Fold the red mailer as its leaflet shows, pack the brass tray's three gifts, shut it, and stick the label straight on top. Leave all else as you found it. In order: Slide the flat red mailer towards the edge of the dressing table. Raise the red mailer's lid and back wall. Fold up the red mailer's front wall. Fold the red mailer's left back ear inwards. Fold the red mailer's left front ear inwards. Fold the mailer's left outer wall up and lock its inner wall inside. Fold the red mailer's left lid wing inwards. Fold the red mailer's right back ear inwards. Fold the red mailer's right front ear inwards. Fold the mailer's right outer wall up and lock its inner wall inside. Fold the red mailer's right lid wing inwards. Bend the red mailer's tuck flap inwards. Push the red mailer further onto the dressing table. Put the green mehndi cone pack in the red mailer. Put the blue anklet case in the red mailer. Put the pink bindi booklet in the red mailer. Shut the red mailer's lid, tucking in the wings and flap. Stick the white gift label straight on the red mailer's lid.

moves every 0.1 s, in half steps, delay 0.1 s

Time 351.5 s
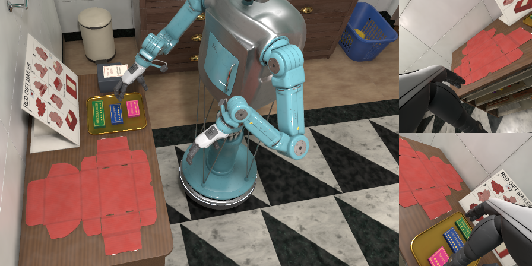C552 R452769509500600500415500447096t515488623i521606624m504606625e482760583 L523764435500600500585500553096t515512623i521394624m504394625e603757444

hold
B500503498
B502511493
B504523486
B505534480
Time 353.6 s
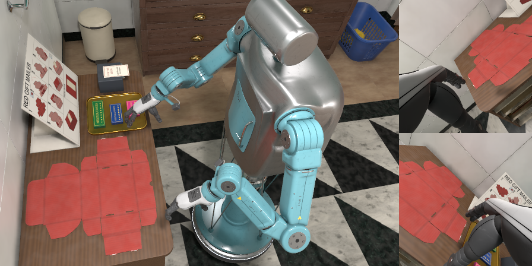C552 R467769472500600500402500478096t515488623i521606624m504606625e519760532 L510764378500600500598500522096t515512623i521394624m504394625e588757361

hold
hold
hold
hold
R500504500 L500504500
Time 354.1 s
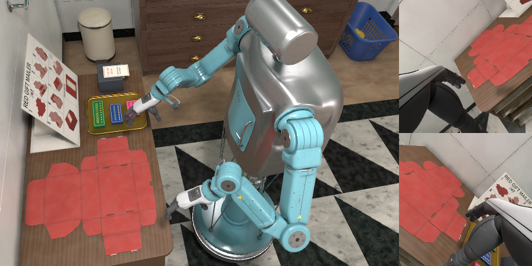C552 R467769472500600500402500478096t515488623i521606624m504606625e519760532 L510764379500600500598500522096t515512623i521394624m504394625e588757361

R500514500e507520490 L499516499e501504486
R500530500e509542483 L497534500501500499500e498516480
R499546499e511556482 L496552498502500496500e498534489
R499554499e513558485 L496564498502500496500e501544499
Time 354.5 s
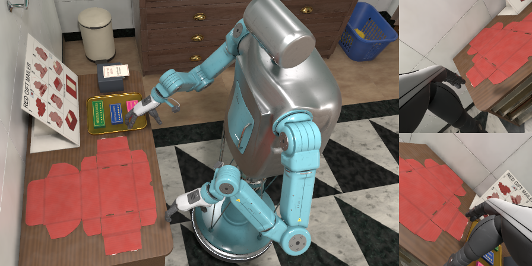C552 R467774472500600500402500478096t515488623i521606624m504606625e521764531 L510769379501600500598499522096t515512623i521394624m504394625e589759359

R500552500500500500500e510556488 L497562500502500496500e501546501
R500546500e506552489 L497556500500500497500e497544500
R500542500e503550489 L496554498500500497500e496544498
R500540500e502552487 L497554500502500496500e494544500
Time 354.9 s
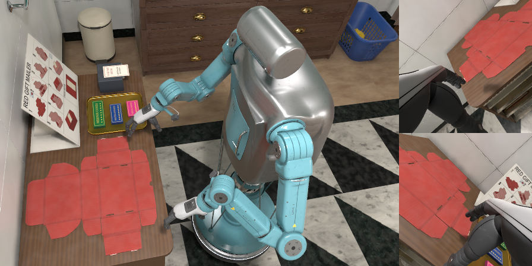C552 R467785472500600500402500478096t515488623i521606624m504606625e523776528 L509783378504600501597496522096t515512623i521394624m504394625e589769359

R500540500e503552486 L497554500502500496500e494544500
R500540500e505552485 L497550500500500497500e493544498
R500530500e501550480 L497540500500500497500e487542495
R500512500e502534479 L499522499e487526495
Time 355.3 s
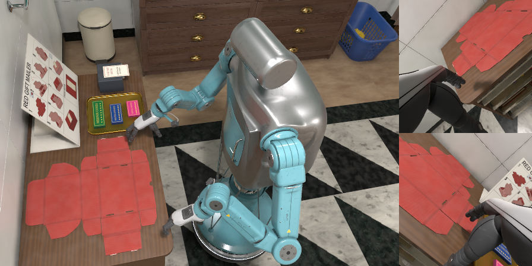C552 R467794472500600500402500478096t515488623i521606624m504606625e524788525 L508794378507600502597493522096t515512623i521394624m504394625e588778358

Re503512486
hold
hold
hold
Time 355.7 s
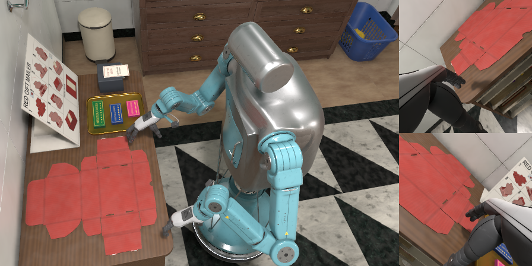C552 R467794472500600500402500478096t515488623i521606624m504606625e524792522 L508795378507600502597493522096t515512623i521394624m504394625e587781358

R474504502501492499500e470488520 L468502495514500503500
R450504505503484494500e448476529 L437504491529500508500
R438504506503480492500 L420506490536498510500
R439504505503480492500 L421506489535498511500
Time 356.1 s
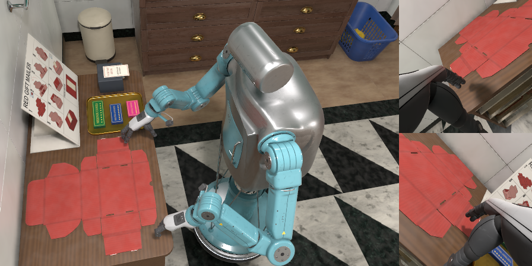C552 R460795472503600502404503471096t515488623i521606624m504606625e518789525 L500796377504599515597493521096t515512623i521394624m504394625e584783359

R440504503503480494500 L424506489535498511500
R439504505503480494500 L423506487535498511500
R439504505503480494500 L423506487535498511500
R439504505503480494500 L424508489535498511500
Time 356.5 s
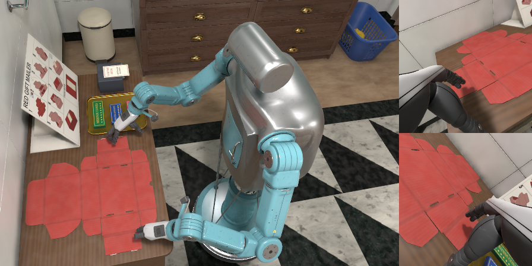C552 R448796473508600505410509457096t515488623i521606624m504606625e509784526 L482797376496591541598495521096t515512623i521394624m504394625e574784362

R440504503505480493500 L424508489535498511500
R442504505503480492500 L424508489535496511500
R440504503502480493500 L423508490535496511500
R439504505503480494500 L424508491533498513500
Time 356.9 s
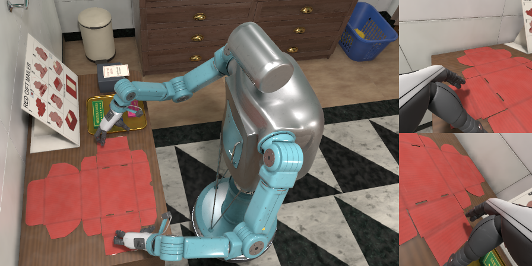C552 R435796474513599510419516444096t515488623i521606624m504606625e500776524 L466798374489577563598497521096t515512623i521394624m504394625e562785365

R439504505503480494500 L424510489532498511500
R445502505503482494500 L430510489531496510500
R467502503 L456508494521498505500
L485504498
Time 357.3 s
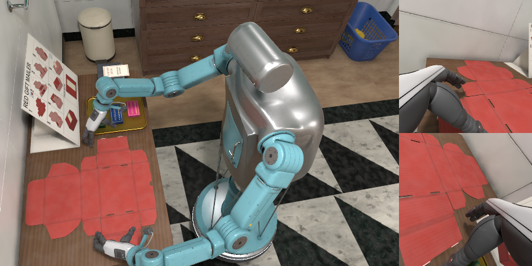C552 R423797475515598514428521434096t515488623i521606624m504606625e491766521 L450799373483558579598499522096t515512623i521394624m504394625e548781368

R500500500
R500500500500500500500
hold
hold
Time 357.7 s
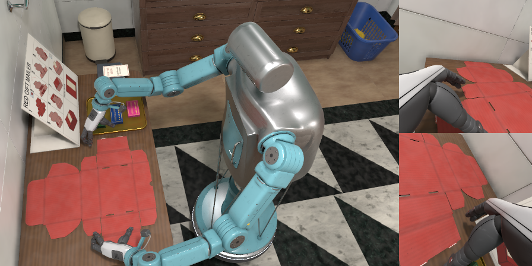C552 R422797475515598514428521434096t515488623i521606624m504606625e490765520 L449799373483557580598499522096t515512623i521394624m504394625e546780369

R506524500 L508524500499498501500
R511546500 L514544501
R513544502 L513542502
R514526503501498501500 L513526502
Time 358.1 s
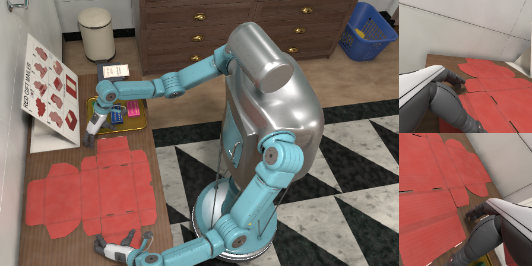C552 R424803475515598514428521434096t515488623i521606624m504606625e492767520 L451805373482558579597500523096t515512623i521394624m504394625e548782370

R534514507 L534514507
R558506512500500500500 L556506513
R573504517 L570504517e567532514
R574504518 L571502518m498503501
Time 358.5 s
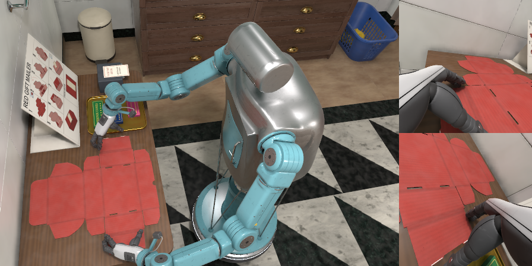C552 R432805477514598514428519433096t515488623i521606624m504608625e497773524 L459807374481558579597501523096t515512623i521394624m505391625e555785371

R573504517 L570502517
R573504517m501498501 L572502515
R573504517 L572504515m498504501
R573504517m501497501 L571504518
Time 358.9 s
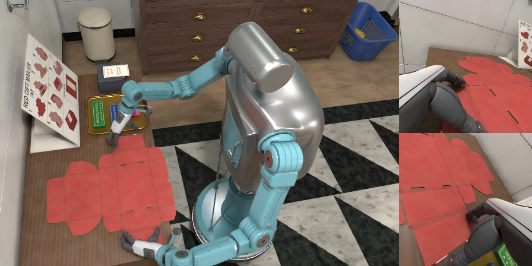C552 R447805481513598513428519433096t515488623i521606624m504608625e506781532 L474807378481558579597501523096t515512623i521394624m505392625e570791374

R573504517 L571504518
R570504517 L567502517m498505500
R545504510i500499500 L543502512
Rm500497500
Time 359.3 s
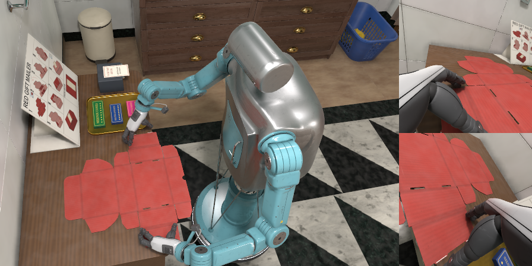C552 R462805484513598513428519433096t515488623i521606624m504607625e516786539 L488807381481558579597501523096t515512623i521394624m505393625e584792377

Lm498503501
R501504501
R501502501m500497501 L500500500
R497488500 L494486500
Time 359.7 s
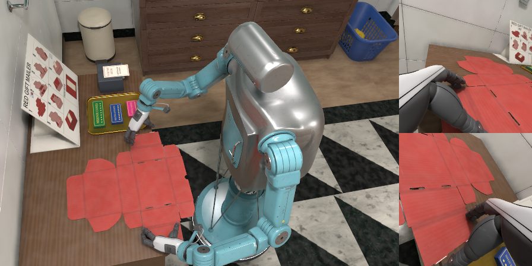C552 R462805484514598513428519433096t515488623i521606624m504606625e517786539 L489807381481558579597501523096t515512623i521394624m504395625e586792377

R496472496501498499500 L487472498503500497500
R515476475498486504500m500501500 L482476492507500496500m500499500
R541492456497472508500 L479488486514500492500m501497500
R554500447497466511500m500502499 L477496484516500491500
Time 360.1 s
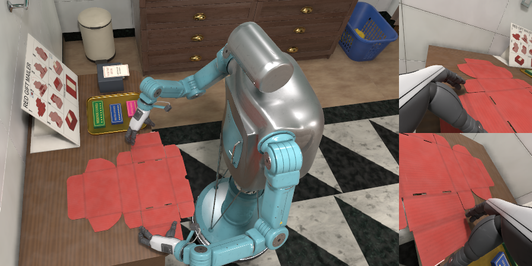C552 R465801481511598514433518428096t515488623i521605624m504604626e515785538 L486802380482555582597497523096t515512623i521394624m503396626e583792375

R556500448495464513500 L477496484516500491500
R556502448495464513500m500501500 L477496484516500491500
R556502448495466513500 L477496484516500491500
R554502447494466511500 L478496485516500491500
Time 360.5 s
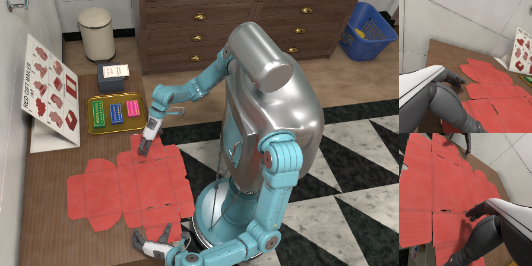C552 R476801470498599513453510413096t515488623i521605624m504606625e519787537 L481801377486546588597488522096t515512623i521394624m504394626e576790372

R553502448494466511500 L478496485516500491500
R554502450495466513500 L478498485516500491500
R556502448495464513500 L477498484516500491500
R554502447494464511500 L478498485516500491500
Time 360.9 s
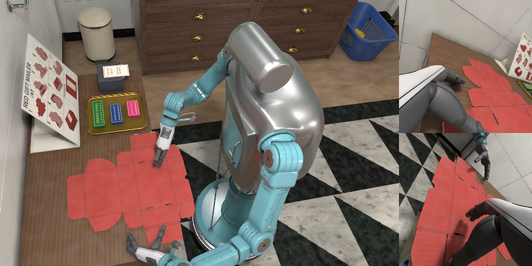C552 R487802458486599507476503403096t515488623i521605624m504606625e521789535 L477800374489535593596479519096t515512623i521394624m504394626e568788369

R554502450494466511500 L478496485516498491500
R554502450495466513500e511508479 L478496485516498491500
R551504452494468511500e511508479 L478496485516500491500
R531516471495480507500 L478498485516500491500
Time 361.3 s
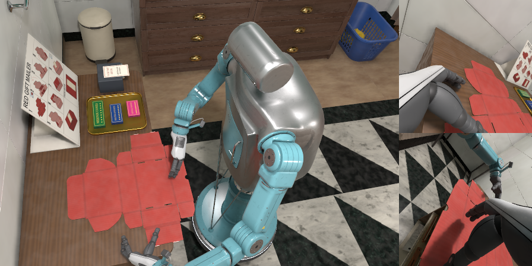C552 R499802447476597498502499400096t515488623i521605624m504606625e523791532 L472799371491524597594470516096t515512623i521394624m504394626e561785366

R510526490 L476498486516500491500
R500532500 L472502499513500493500
R500534500 L466508513507500496500
R500534500 L461512525
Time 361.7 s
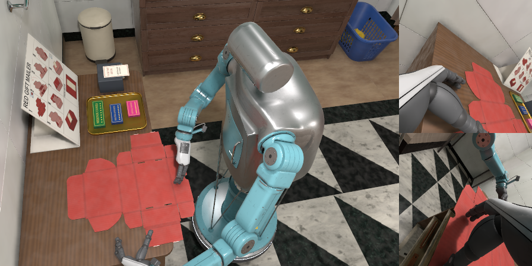C552 R501808444474597495507497400096t515488623i521605624m504606625e525792532 L466799370492514599592463512096t515512623i521394624m504394626e553781365

R499530501 L462512530
R499520501 L475508520
L490502510
L493500525
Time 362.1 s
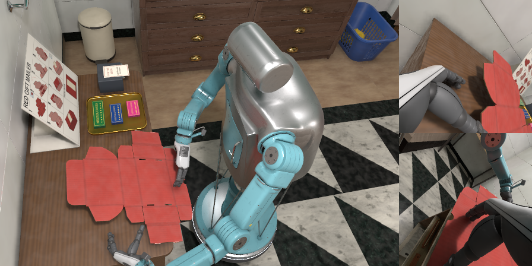C552 R501813444474597495507497400096t515488623i521605624m504607625e528792534 L460800374492514599592463512096t515512623i521394624m504394626e547780367

L490500548
L485500557
R500498500 L486500559
R497480500 L485500557
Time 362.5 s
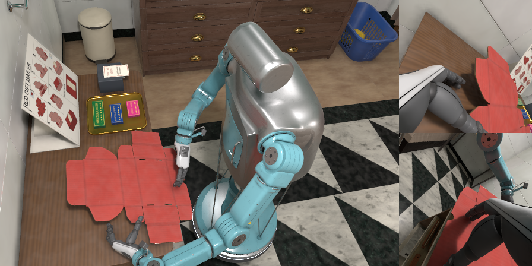C552 R501812444474597495507497400096t515488623i521605624m504607625e528792534 L457800384492514599592463512096t515512623i521394624m504394626e548783371

R492460497501500501500m500499500 L487500553
R478448491500498506500 L493502534
R467450485498496513500 L497500511
R467468479495492524500
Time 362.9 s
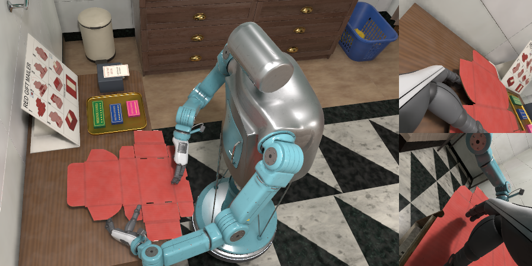C552 R498804443472596495508497400096t515488623i521605624m504606625e524791531 L455801393492514599592463513096t515512623i521394624m504394626e548785377

R471492475492490532500 L500500500
R473504474492490535500
R473504474492490535500
R473504474492490535500
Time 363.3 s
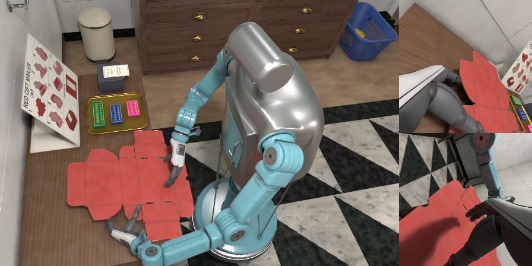C552 R491802437451586487516495401096t515488623i521605624m504606625e521790530 L455801393492514599592463513096t515512623i521394624m504394626e548785377

R471506475492490538500
R471506475492490538500
R473506476492488535500
R473506476492488535500
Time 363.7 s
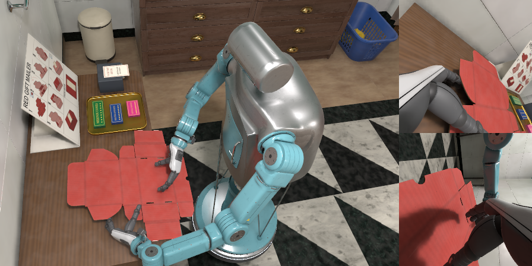C552 R484802431431569478525494403096t515488623i521605624m504606625e521790531 L455801393492514599592463512096t515512623i521394624m504394626e548785377

R473506476492490532500
R485514484495494521500
R495522494
R500526500
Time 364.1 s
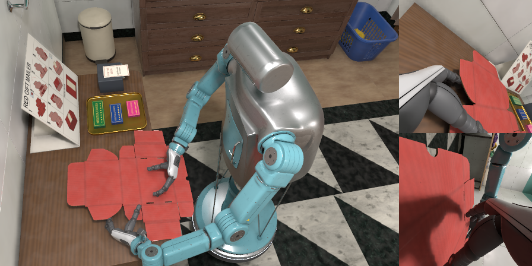C552 R479804427421554471532496405096t515488623i521605624m504606625e521790532 L455801393492514599592463512096t515512623i521394624m504394626e548785377

R501526501
R500526500
R500526500
R499522501t504501500i501500500
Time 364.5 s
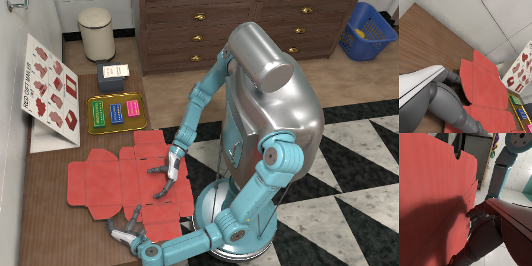C552 R479808427421553470532495405096t512487623i519605624m504606625e523791533 L455801393492514599592463512096t515512623i521394624m504394626e548785377

Rt506501501i503501500
Rt507501501 Li501500500
Rt508501501
Rt509501501i504500500
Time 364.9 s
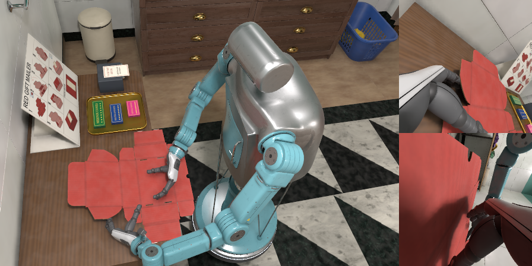C552 R479809427421553470532495405096t511487622i518606624m504606625e524791533 L455801393492514599592462512096t515512623i520394624m504394626e548785377

Rt510501501i505500500 L499500499497500503500i502500500
Rt511501501 L497502503490500512500
Ri506499500 L497506506482498522500
Rt511502501i506498501 L498508507478498526500
Rt512502501i506496502 L500510508478500526500
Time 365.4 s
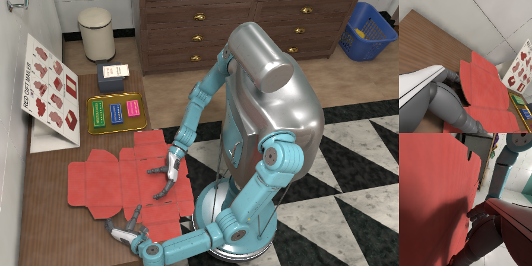C552 R479809427421553470532495406096t512487622i519606623m504606625e524791533 L455801393490520598594471515096t515512623i521394624m504394626e549786378

Ri506493502 L503506509481502526500
Rt512503501 L507502510485506525500
Ri505492502 L521494511496516520500
R501518504t512504502i505490503 L536486513508526514500i501502501
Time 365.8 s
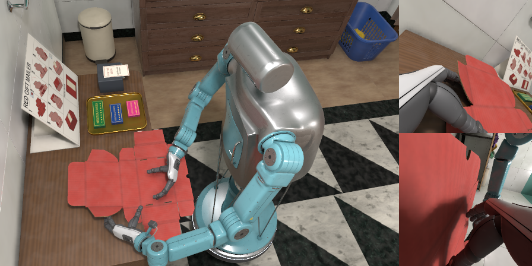C552 R479808427421553470533494406096t514486622i521605624m504606625e524791533 L455803395486531594598492517096t515512623i521392623m504394626e552789380

Rt512505502i505489503 L543484514514530509500i501504501
Ri504487504 L545488516515532508500
Rt512506502i504487503 L547494519515532502500i502507502
Rt512507502i504487503 L547496522516530499500
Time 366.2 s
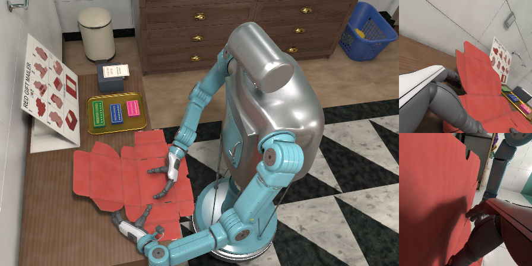C552 R479808426421552469533494406096t514485622i521603625m504606625e524791533 L464800397502523597600499498096t515512623i521390622m504394626e552788378

L546488520513522493500i502509503
L545480519509510486500i501511504
Rt513508503 L547478519506502480500i500513504
L550480519506498480500i499513504
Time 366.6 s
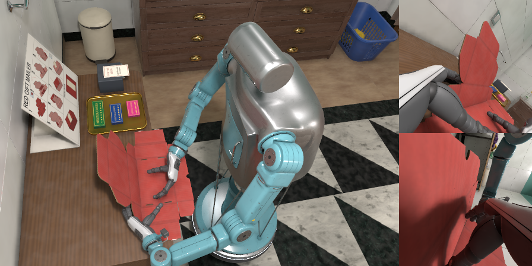C552 R479808426421552469533494406096t515485622i521601625m504606625e524791533 L474797401516514598599496484096t515512623i523393623m504394626e555789378

Rt513509503 L552488520502494485500i499511503
L553496519495492491500i499510502e566520521
Rt513509503 L552508515491498503500
Rt513509503 L549518509492504512500
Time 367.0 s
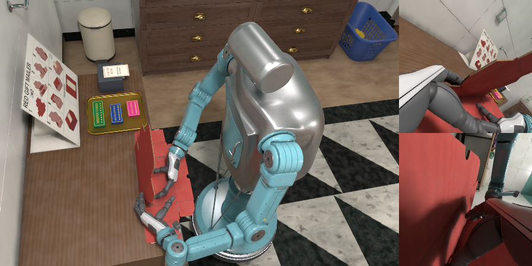C552 R479808427421552469533494406096t515486622i521601625m504606625e524791533 L484794405512512598599486490096t515512623i522401626m503393626e569793381

Rt513509503i505489502 L537524504494508514500i499506502m501502500
L525524501495508513500m501504500
Li499501500m500506500
Rt512510503 L503506500i499499499m500507501
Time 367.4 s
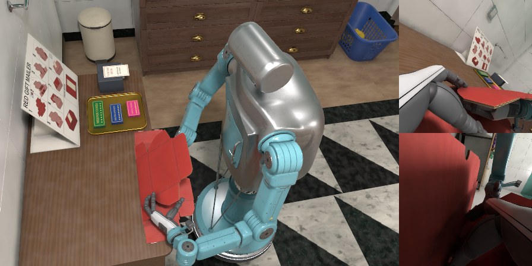C552 R479808427420552469533494406096t515487623i521601625m504606625e524791533 L492797406514519597599496487096t515512623i521406628m505389624e575794383

L486492499503498489500i499497498m499509501
L469480499508494479500i499494498
L456478494509496481500i500491497m499507501
L449488490508500488500i501489497m499505501
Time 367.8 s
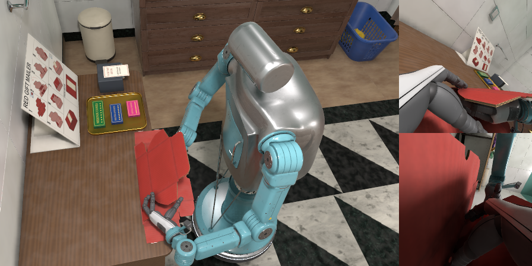C552 R479808427420552469533494406096t515487623i521600625m504606625e524791533 L490795406513515598599491488096t515512623i520406628m505394625e573794382

L445502485506506500500i501490497m499503501
Rt512510503 L445512482502508511500m499501501
L450520484498508515500m499500501
Ri504489502 L457524480494506517500i500496499m500498500
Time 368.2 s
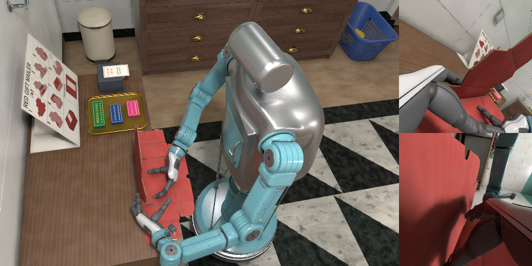C552 R479808427420552469533494406096t515487623i521600625m504606625e524791533 L479795403516511598598491485096t515512623i521398625m504398626e560791379

L479516454i500496498m500496499
R500520503505502493500 L500508426498500504500i500497499
R496518501508502482500 L512504413
R493518501512502469500 L515506413
